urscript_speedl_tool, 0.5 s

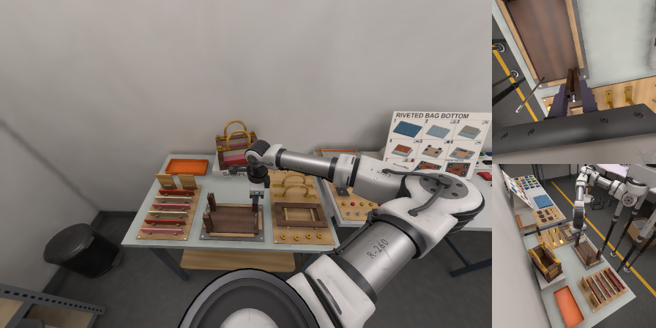R 37 555 383, 0 100 0, 3 0 100, 21. Base. Camera 664, 0 70 72, 100 0 0

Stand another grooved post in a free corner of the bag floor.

speedl(in_tool([0.000, 0.000, 0.010, -0.01, 0.00, 0.00]), a=5)
rq_move(177)
set_base([0.000, 0.000, 0.000])
